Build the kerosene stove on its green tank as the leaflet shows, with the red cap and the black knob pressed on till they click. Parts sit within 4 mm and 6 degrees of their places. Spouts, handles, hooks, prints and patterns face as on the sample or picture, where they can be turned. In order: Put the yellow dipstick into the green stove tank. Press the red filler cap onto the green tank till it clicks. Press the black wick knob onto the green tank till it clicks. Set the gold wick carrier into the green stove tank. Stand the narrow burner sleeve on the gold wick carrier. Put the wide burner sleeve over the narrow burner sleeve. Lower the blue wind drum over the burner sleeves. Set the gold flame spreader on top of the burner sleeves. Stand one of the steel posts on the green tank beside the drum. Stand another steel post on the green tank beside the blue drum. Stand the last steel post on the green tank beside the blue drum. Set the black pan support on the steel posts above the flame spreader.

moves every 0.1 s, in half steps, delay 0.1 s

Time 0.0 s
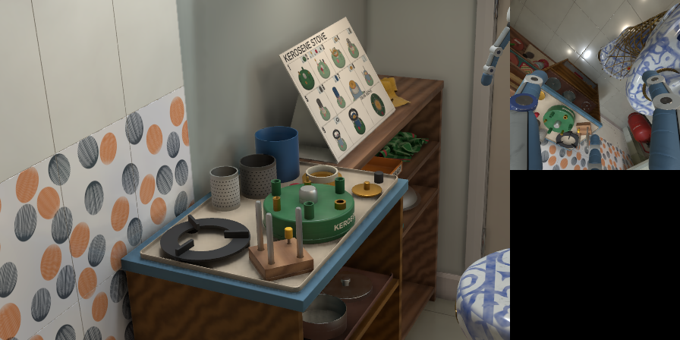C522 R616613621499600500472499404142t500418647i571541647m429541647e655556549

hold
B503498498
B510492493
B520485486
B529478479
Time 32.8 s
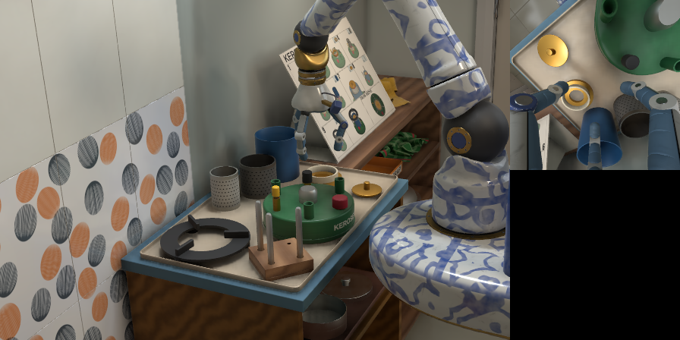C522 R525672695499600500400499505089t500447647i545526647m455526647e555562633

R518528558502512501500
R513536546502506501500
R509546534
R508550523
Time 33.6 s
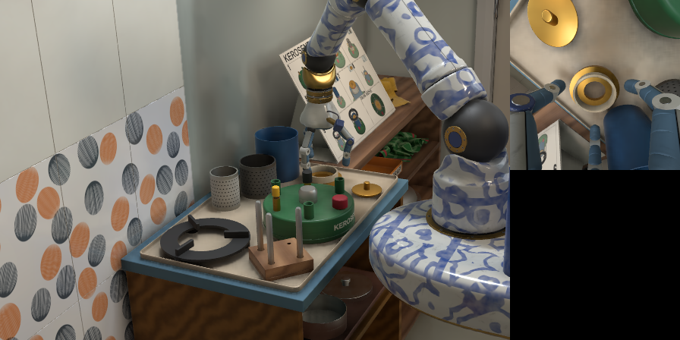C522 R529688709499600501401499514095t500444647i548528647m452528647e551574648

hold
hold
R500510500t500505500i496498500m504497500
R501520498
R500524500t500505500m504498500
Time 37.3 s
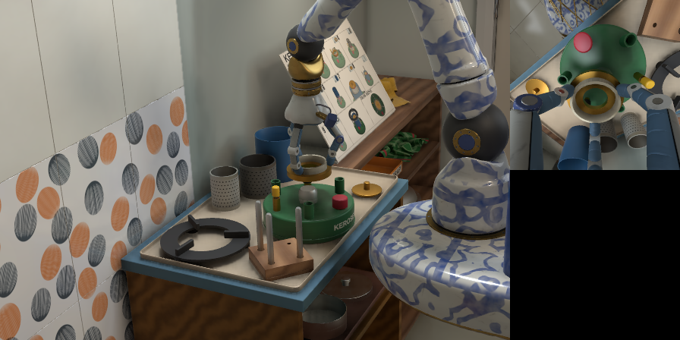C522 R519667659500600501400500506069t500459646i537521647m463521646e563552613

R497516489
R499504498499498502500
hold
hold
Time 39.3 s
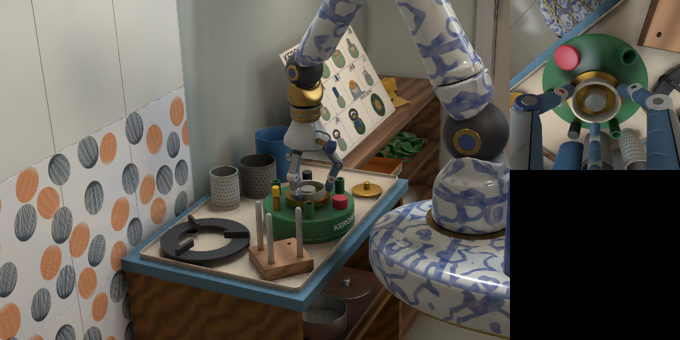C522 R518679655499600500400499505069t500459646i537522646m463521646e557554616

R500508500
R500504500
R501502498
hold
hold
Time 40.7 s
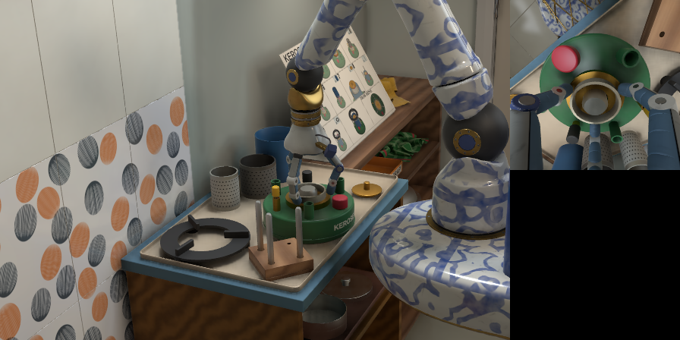C522 R518680654499600501400499505077t500454646i540523646m460523646e556555616

hold
R500496500
R499482502
R499464504500502500500
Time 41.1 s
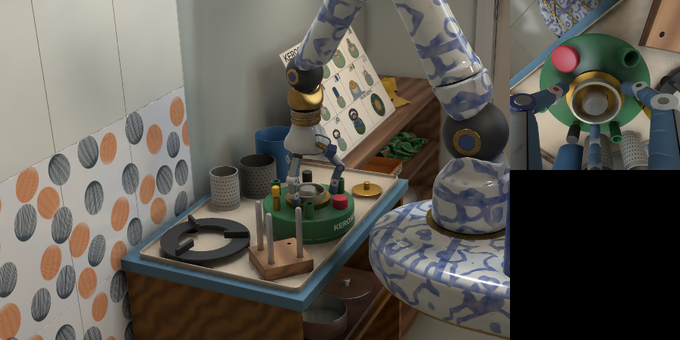C522 R518680654499600501400499505084t500450646i543525646m457525646e556555616

R489450507500504500500
R479448513500506500500
R466460521500508500500
R455474530498508499500
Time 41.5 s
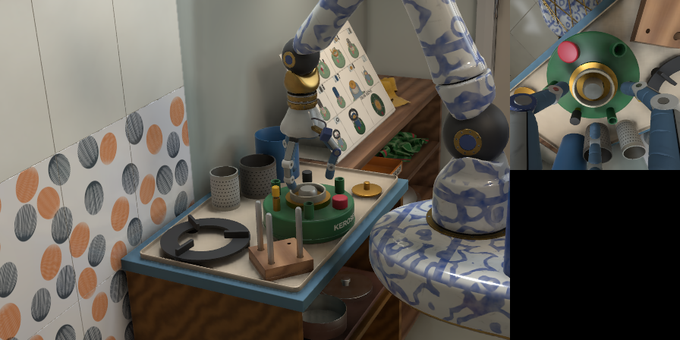C522 R516671656499600501400499507084t500450646i543525646m457525646e560553614

R437490542498510499500
R425500548500514500500
R417504552502516501500
R414504556502516501500
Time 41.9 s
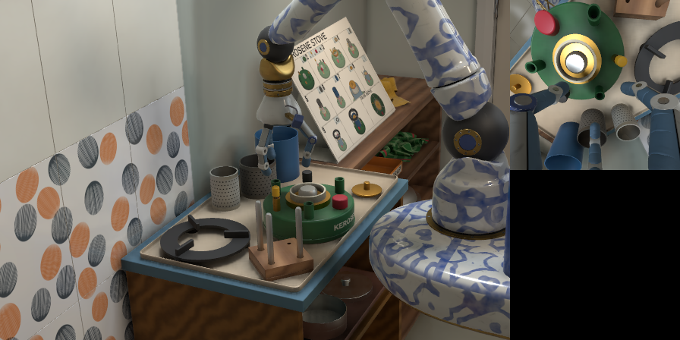C522 R503667664500600499401500515084t500450646i543525646m457525646e551558618

R414504558502514501500
R414506556501514502500
R422510550501512502500
R432516544501510502500
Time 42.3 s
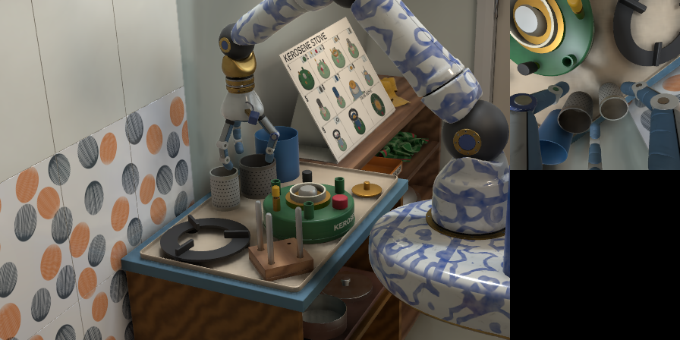C522 R484668676501600500404501526084t500450646i543525646m457525646e538570626

R457526531501506502500
R481528515
R492518506500502500500
hold
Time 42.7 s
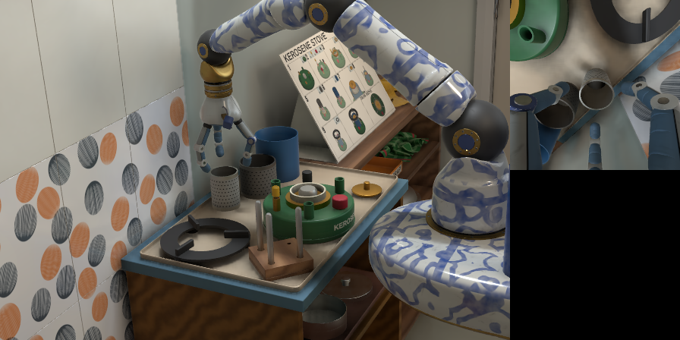C522 R474673683500600500405500531084t500450646i543525646m457525646e530580632

hold
R502500501501500502500
hold
hold
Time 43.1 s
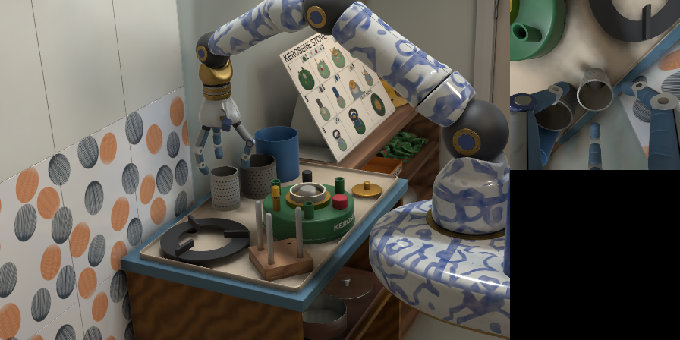C522 R474674683500600500405500532084t500450646i543525646m457525646e530581632

R500512500t500503500i498498500m502498500
R500526500t500505500i496497500m504497500e489512497
R500530500e488514498
R499526498500498500500t500505500i496498500m505498500
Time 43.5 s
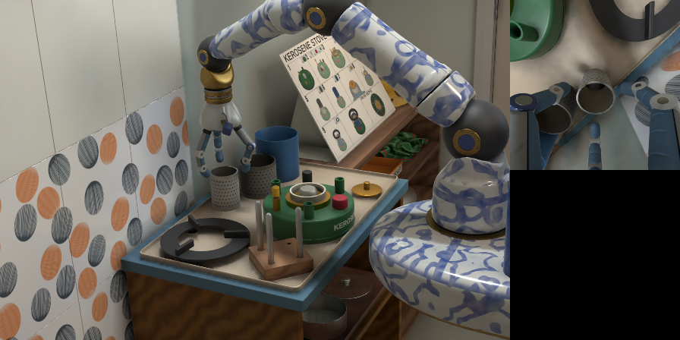C522 R474677683500600500405500532080t500452646i542524646m458524646e529582632

R500516500t500505500i496498500m504498500
R500506500t500505500i496498500m504498500
Rt500504500i496498500m504498500
Rt500505500i496498500m504498500
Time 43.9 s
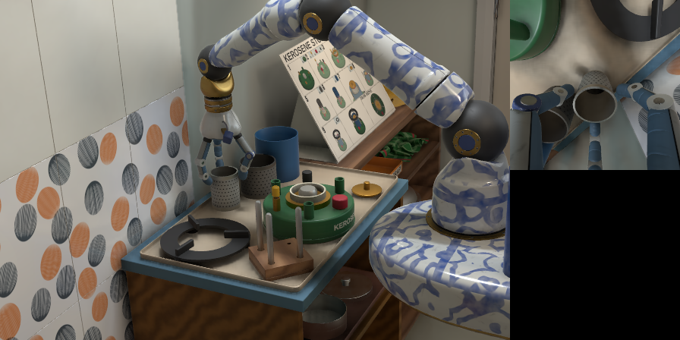C522 R474681683500600500405500531069t500458646i537521646m463521646e528584632

Rt500504500i496498500m504498500
Rt500504500i496498500m504498500
Rt500504500i496498500m504498500
Rt500501500i498499500m502498500
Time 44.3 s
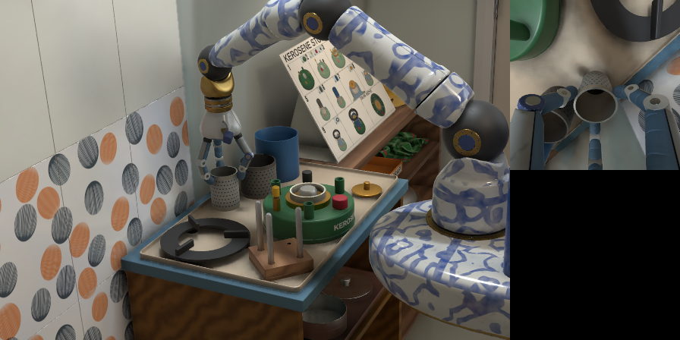C522 R474681683500600500405500531059t500463647i533519647m467519647e528583632

Rt500505499i492495498m508495498
Rt500510497i487492496m513492496
Rt500511497i486492496m514492496
hold
R500496500
R500480500
R502460501
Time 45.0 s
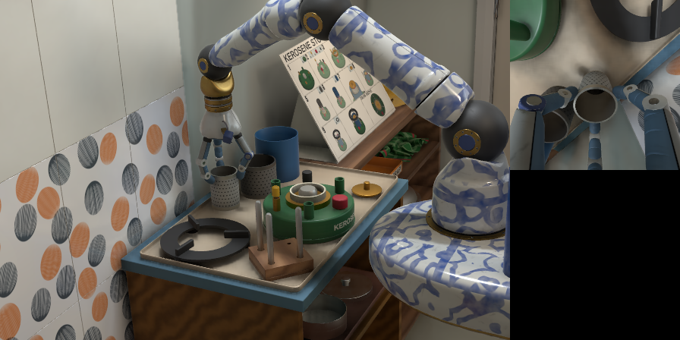C522 R474680683500600500405500531057t500464646i532518646m468518646e528583632

R502436499
R502418499
R510420495
R518430489
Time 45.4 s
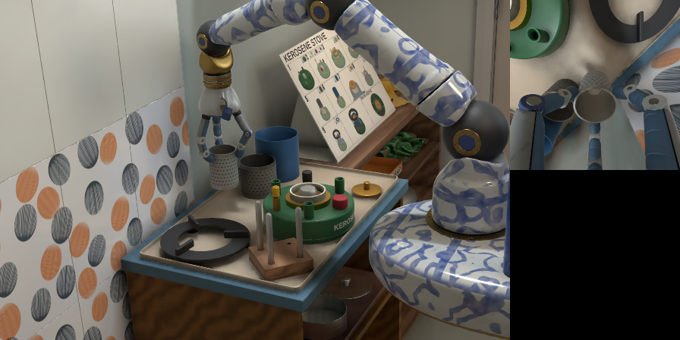C522 R474666683499600500405499531057t500464646i532518646m468518646e531578630

R529446481
R539462476
R554480466
R565494457
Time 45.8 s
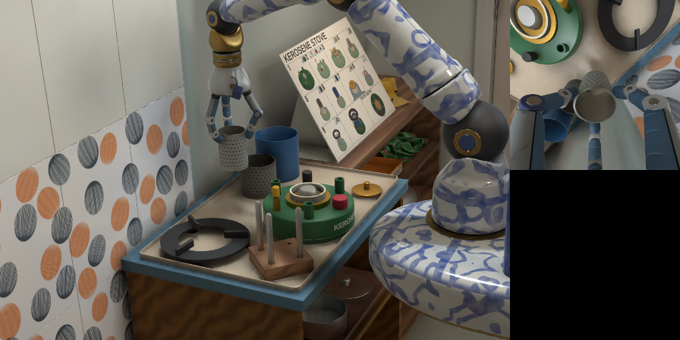C522 R481655678499600500405499531057t500464646i532518646m468518646e538569626

R578498450
R583500446
R588502445
R586502444
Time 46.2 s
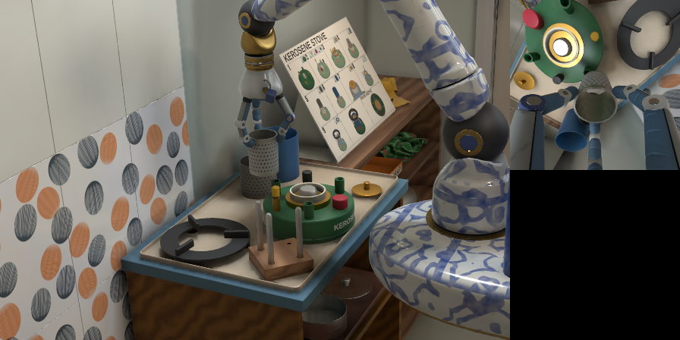C522 R498655667499600500405499531057t500464646i532518646m468518646e551558617

R583502448
R575504454
R554510466
R531514480
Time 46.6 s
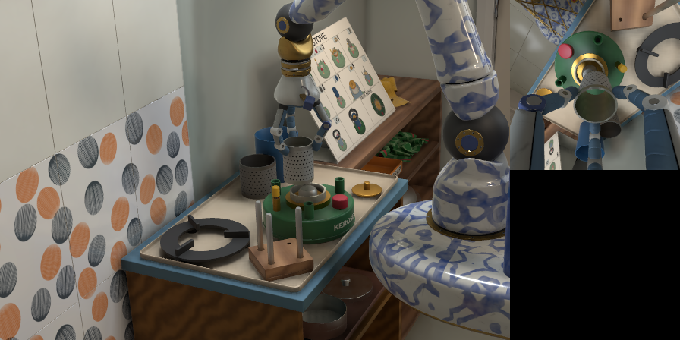C522 R515656657499600500405499531057t500464646i532518646m468518646e566550610

R511510493
R502504499
hold
hold
hold
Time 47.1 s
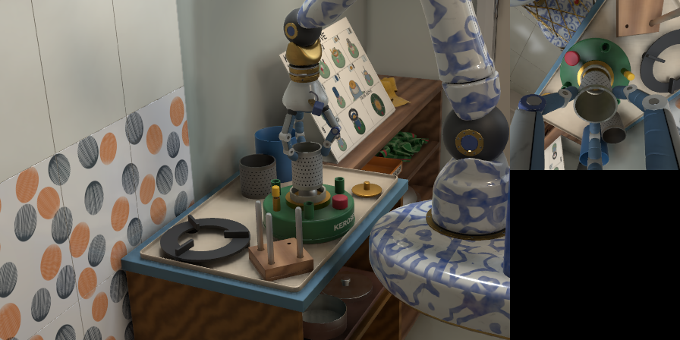C522 R518658655500600500405500531057t500464646i532518646m468518646e568549608

R501504498
R501508498501500498500
R501508498
R498508499
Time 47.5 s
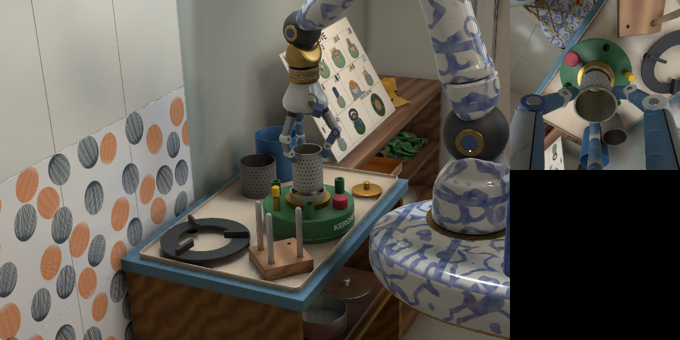C522 R518659655500600500405500531057t500464646i532518646m468518646e568550609

R500510500
R500510500
R500510500
R500510500
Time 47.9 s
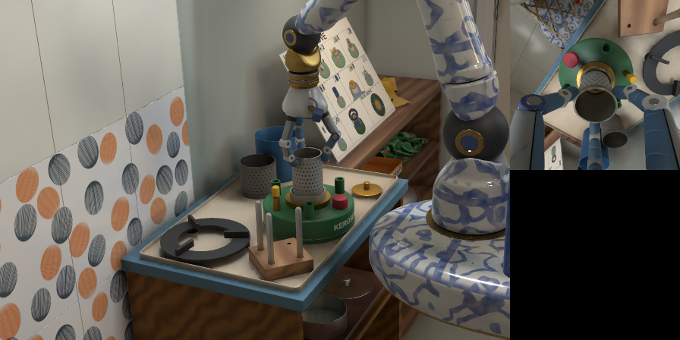C522 R518661655500600500405500531057t500464646i532518646m468518646e566550609

R500510500
R500508500
R500508500
R500508500
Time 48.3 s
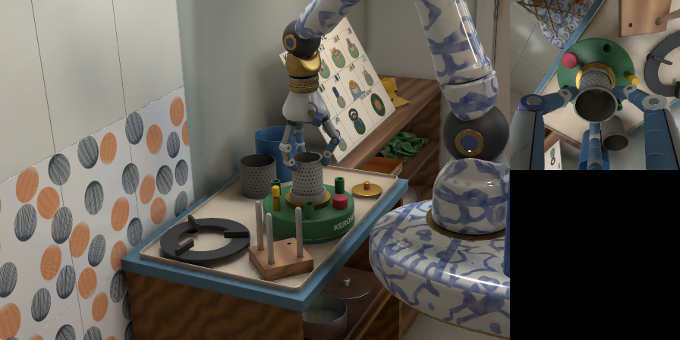C522 R518663655501600500405500531057t500464646i532518646m468518646e565551610

hold
hold
Ri487491496m514494496
hold
R500500500t500508498i490494497m510495497
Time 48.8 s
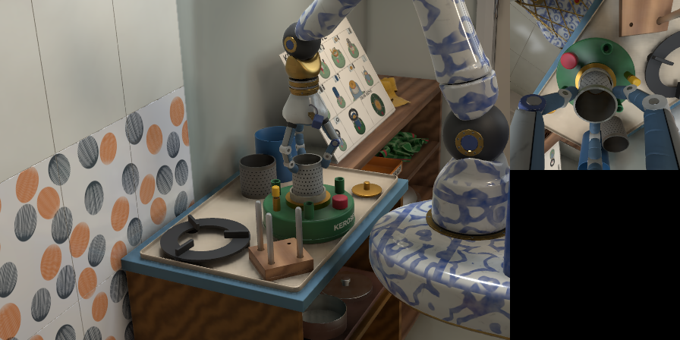C522 R518664654501600500405500531057t500464646i532518646m468518646e564551610

R500500500500498500500t500503499i496498499m503498499
Rt500499500i500501500m499500500
Rt500499500i501501500m499500500
Rt500498500i501501500m498501500
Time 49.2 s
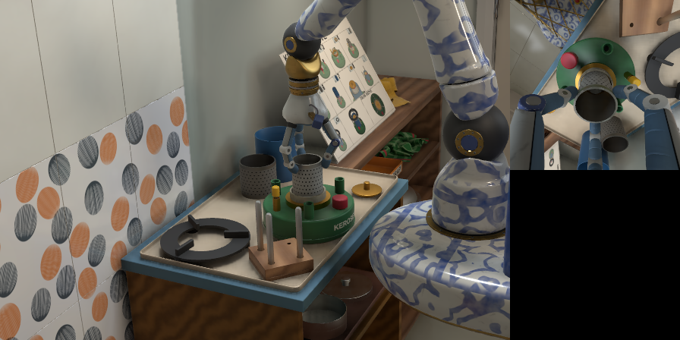C522 R518664654500600500405500530060t500463646i533519646m467519646e565551610

Rt500498500i502501500m498501500
Rt500494500i505503500m495503500
Rt500489500i509506500m491505500
Rt500485500i513508500m487507500
Rt500484500i514508500m486508500
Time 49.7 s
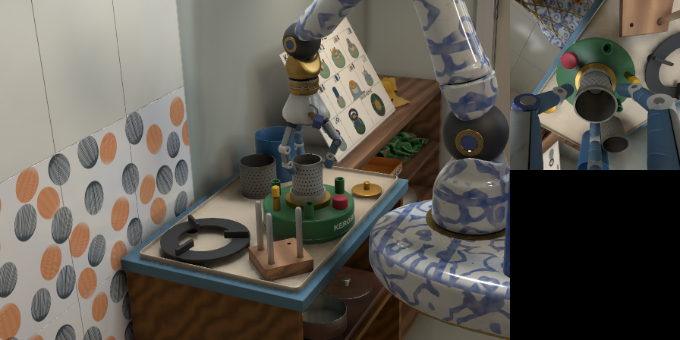C522 R518664654501600500405500530076t500454646i540523646m461523646e564551610

R500498500
R500482500t500494500
R499466502m497502500
R495458509t500499500
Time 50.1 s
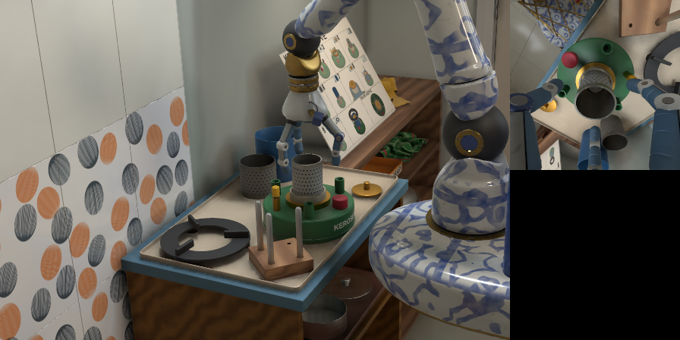C522 R518662655500600500405500530102t500441646i551530647m449529646e565550610

R490462520
R481476536
R472492550500498500500
R462506564
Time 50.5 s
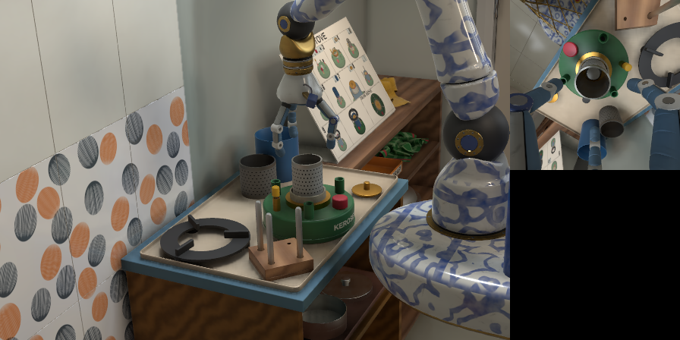C522 R515655660500600500405500530104t500440646i552530646m448530647e566550610

R457518575500496500500
R453528580499496502500
R452536584501496502500
R452540584501496502500e437554556
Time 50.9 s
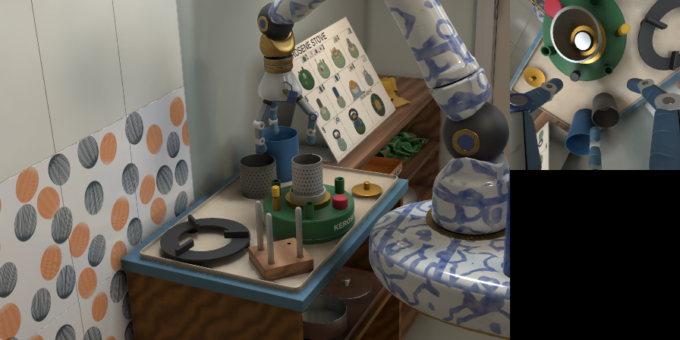C522 R505660677500600499404501527104t500440646i552530646m448530647e553557620

R452542582502496501500
R455546578502496501500
R460546570
R472542550503498503500
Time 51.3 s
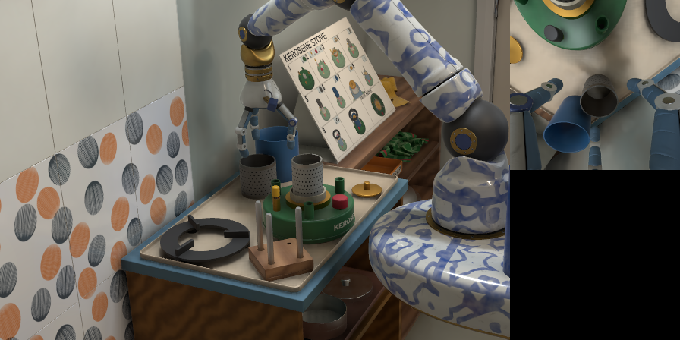C522 R495669694501600499403501525104t500440646i552530646m448530647e541571633

R484536526
R493520508
hold
hold
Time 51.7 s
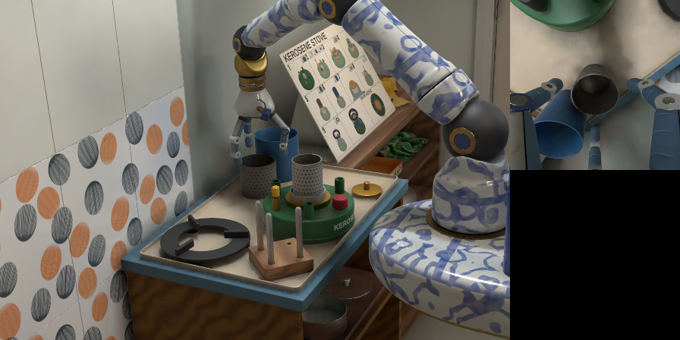C522 R492675699500600500403500524104t500440646i552530646m448530647e537579639

R500500500500500500500
hold
hold
R500512500t500504500i497499500m502499500
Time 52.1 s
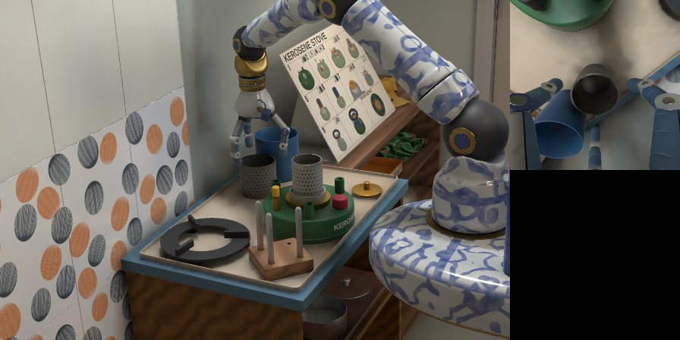C522 R492675699500600500403500524104t500440646i552530646m448530647e537579639

R500526500t500506500i495497500m504497500
R502530501
R502526501i495497500m504497500
R500516500i495497500m505498500
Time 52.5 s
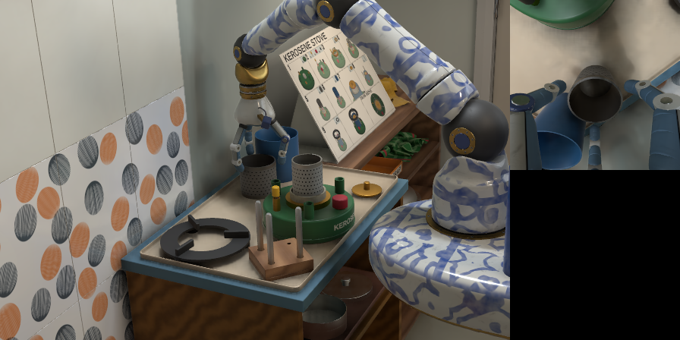C522 R492681699500600500403500524094t500446646i547527646m451528647e536580640

R500506500i495497500m505498500
Rt500502500i495497500m505498500
Rt500503500i495497500m504497500
Rt500504500i496498500m504497500
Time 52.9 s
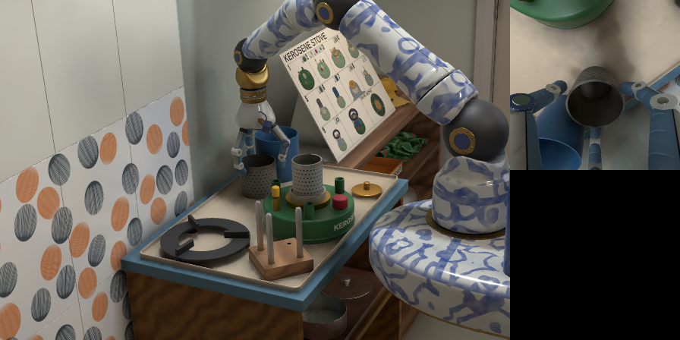C522 R492682699500600500403500524085t500447646i542524646m457525647e535581641

Rt500505500i496498500m504497500
Rt500505500i500501500m500501500
Rt500501500i499500500m501500500
Rt500504500i493496499m507496499
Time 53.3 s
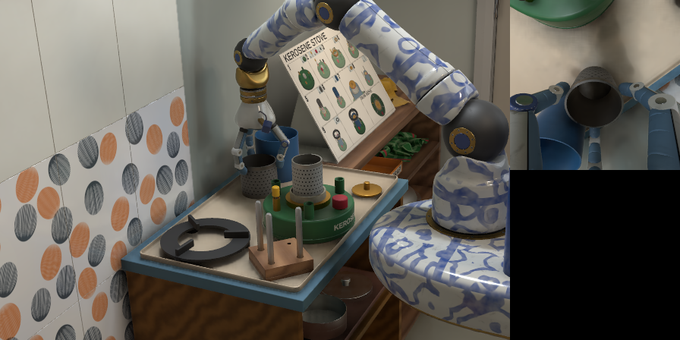C522 R492682699500600500403500524081t500451647i541524647m457524647e535581640

Rt500508499i487492498m514492498
Rt500511499i484490497m517490497
Ri484492497m516492497
Rm515492497
Rt500511498
R500496500
R500482500
R501464496
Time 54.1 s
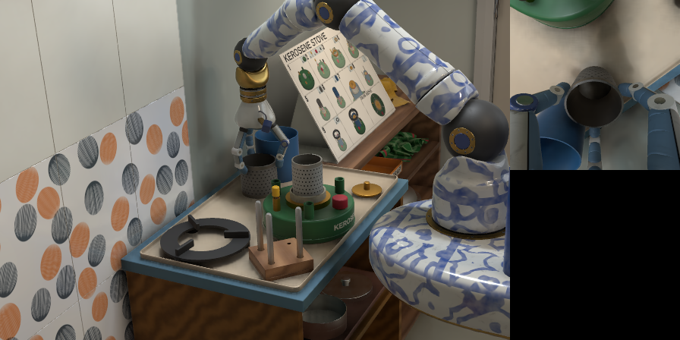C522 R492681699500600500403500524078t500452646i539523646m459523646e535581640

R507448490
R512436481
R517430470
R523430459
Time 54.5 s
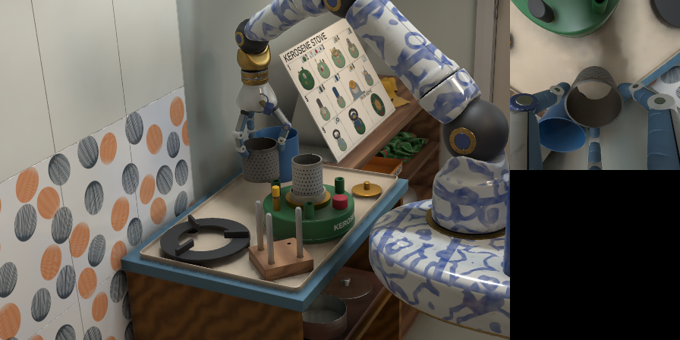C522 R494669696500600501403499524078t500452646i539523646m459523646e539575637

R528430448
R534428441
R538430436
R539434432
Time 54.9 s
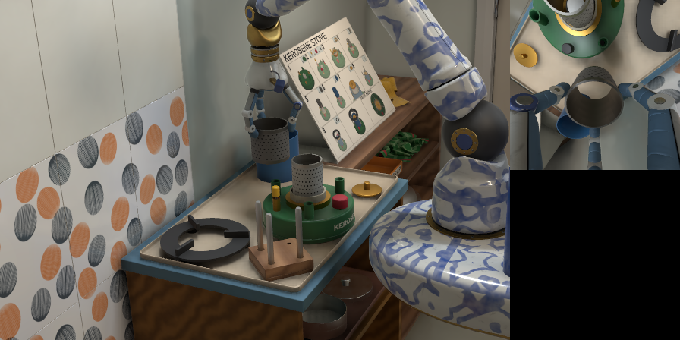C522 R500654685499600501403499524078t500452646i539523646m459523646e548563627

R540438429
R542440429
R541448433
R539458434
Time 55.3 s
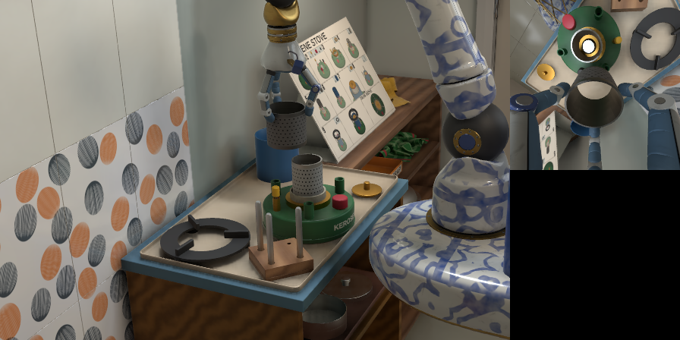C522 R509640670499600501403499524078t500452646i539523646m459523646e561552614

R532474441
R527488452
R522506463
R517522472
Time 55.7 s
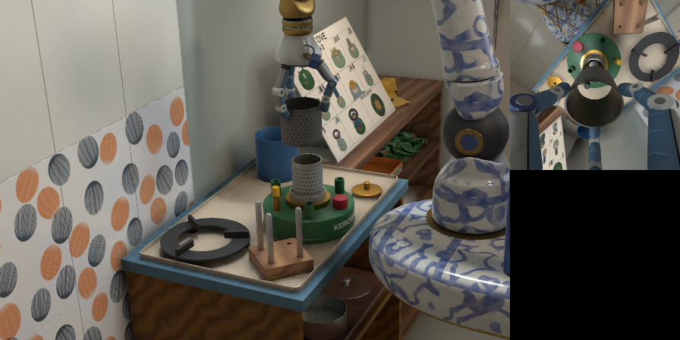C522 R516636658499600500403499524078t500452646i539523646m459523646e574548606

R509532484
R502532494m516493498
R501520498
hold
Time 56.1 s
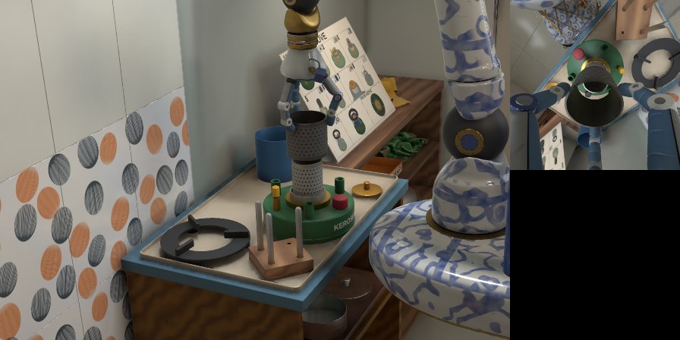C522 R518642655500600500403500524078t500452646i539523646m459523647e575547605

hold
hold
R499504498
R497510497
R496518499
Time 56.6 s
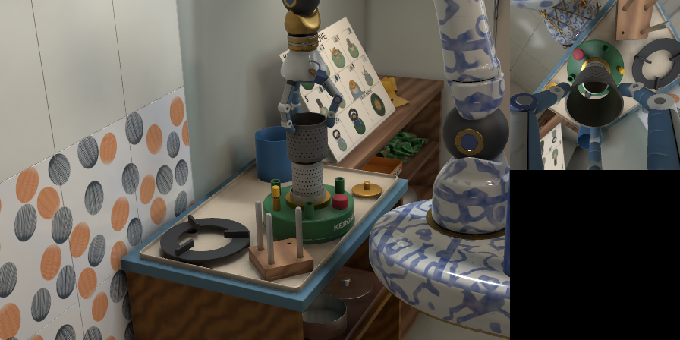C522 R518643655500600500403500524078t500452646i539523646m459524647e575547605

R498524499
R501536498
R500548500502500501500
R500556500
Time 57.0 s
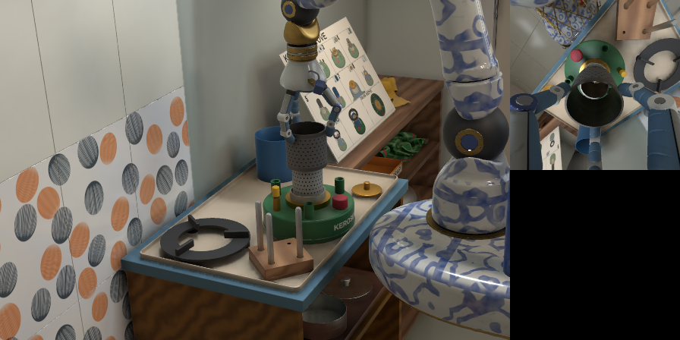C522 R517649654500600500403500524078t500452646i539523646m459524647e572548607

R500558500
R500544500
R500528500
R502520501
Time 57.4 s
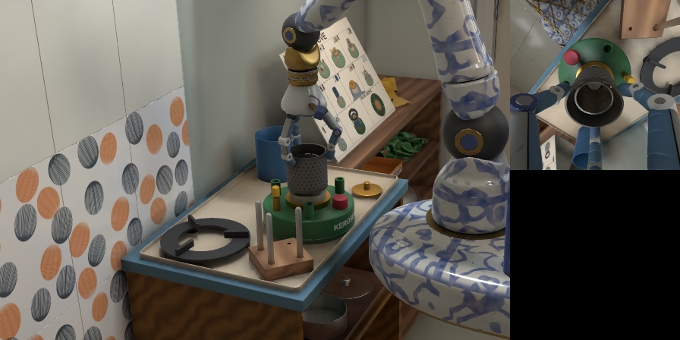C522 R517660654500600501403500524078t500452646i539523646m459524647e567550609

R502516501
R500516500
R500514500
R500508500
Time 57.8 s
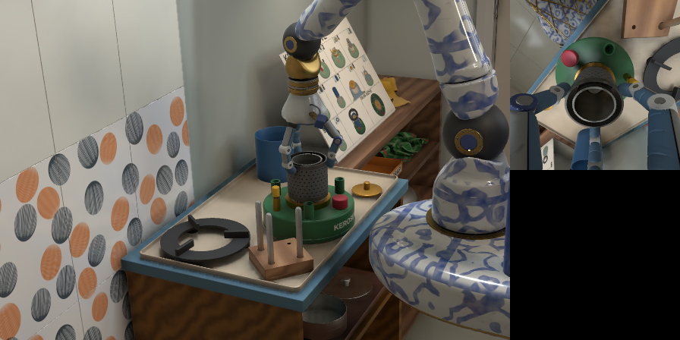C522 R517665654500600501403500524078t500452646i539523646m459524647e565550610

hold
hold
Rt500505500i492496499m508496499
R500502500500502500500t500499500i500500501m500500501
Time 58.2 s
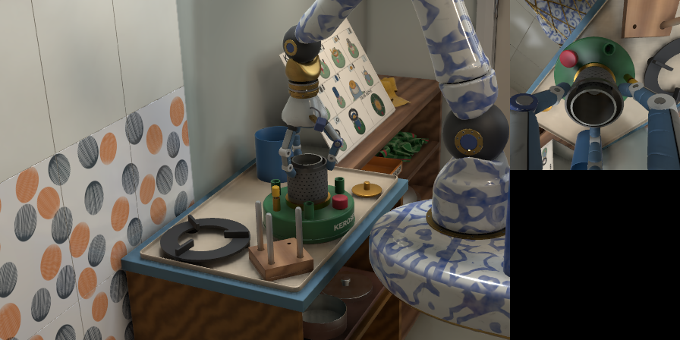C522 R517666654500600501403500524078t500452646i539523646m459524647e564551611

Ri501500500m499500500
Rt500499500i501501500m499501500
Rt500498500i502501500m499501500
R500500500t500497500i502501500m498502500
Rt500492500i508505500m493504500
Rt500487500i512507500m489506500
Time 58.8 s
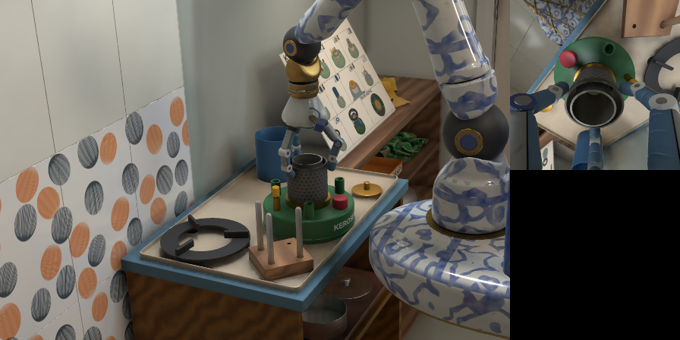C522 R517666654500600501403500525084t500449646i542524647m457525647e564551611

Rt500484500i516509499m486508499
R500498500t500487500i513508499m488507499
R500484500500498500500
R499470504i504502500
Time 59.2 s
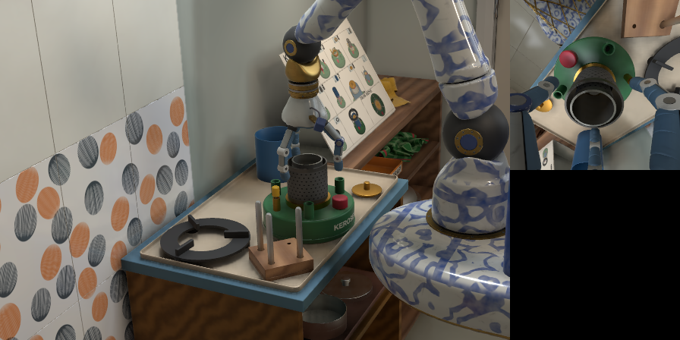C522 R517666654500600501403500525117t500433647i557533646m443533647e564551611

R497468518m498501500
R493474538
R487486563
R483498583
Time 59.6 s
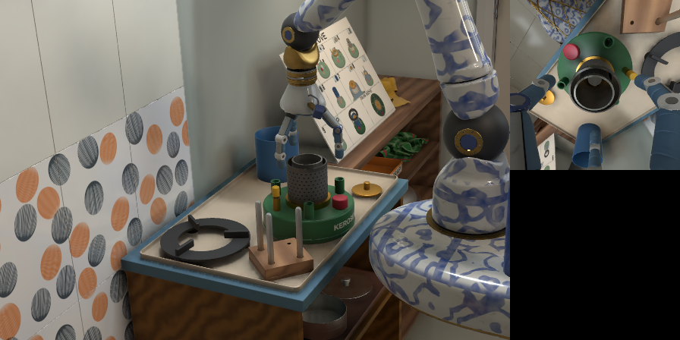C522 R517659658500600501403499524125t500430646i561535646m439535646e565550611

R482508595
R481510599
R481510597
R481512597499502502500e456544556
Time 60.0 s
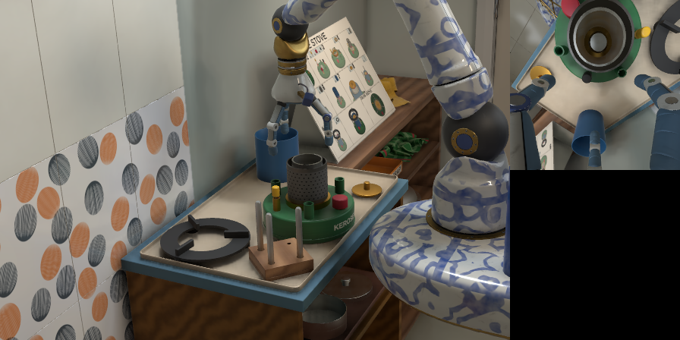C522 R513660678500600500403500524125t500430646i561535646m439535646e556556621

R481512597
R481510599
R483510599
R481512597
